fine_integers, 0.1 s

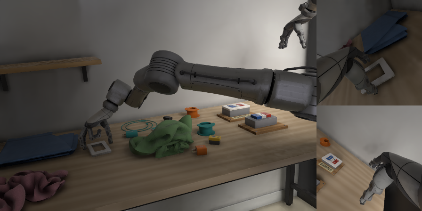R 606 -242 343, 0 0 -100, 100 0 0, 104, tips 9 -10 133, 25 112 135, 7 113 135, -11 113 131. L 679 700 30, 0 2 -100, 7 -100 -2, 89, tips 10 1 135, 25 -104 136, 7 -105 136, -11 -43 71. Base. Camera -336 789 427, 91 -33 -25, -36 -93 -7
60624,-24244,34256,-22195,-22211,47,10370,876,-995,13308,2490,11224,13492,653,11268,13535,-1139,11307,13135,67933,70014,3049,-31215,-1120,42,8945,1011,87,13453,2531,-10417,13594,672,-10538,13571,-1066,-4342,7087,0,0,0

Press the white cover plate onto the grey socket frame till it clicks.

60589,-24242,34272,-22190,-22205,33,10370,876,-994,13308,2491,11222,13493,655,11267,13535,-1140,11306,13135,67857,70008,1692,-31216,-1110,35,8628,1011,-13,13353,2531,-10117,13494,672,-10138,13471,-1067,-4262,7134,4,20,-1
